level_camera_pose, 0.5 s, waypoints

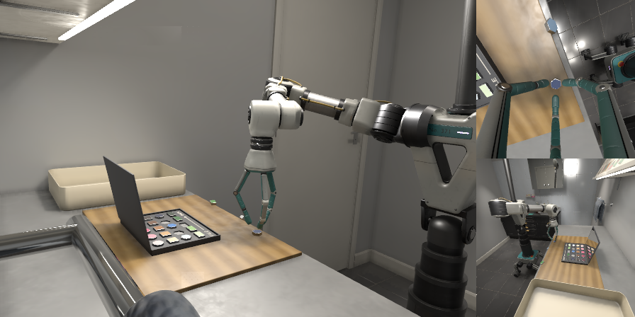R 68 341 913, 0 100 -1, 95 -1 -30, 31, tips 0 -22 199, 19 11 200, -19 11 199. Base. Camera 1228, 1 18 98, 100 -4 0
R517585478500600499595499470031t500500500i500500500m500500500 B500500500

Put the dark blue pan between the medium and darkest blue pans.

R517592478500600499595500470031
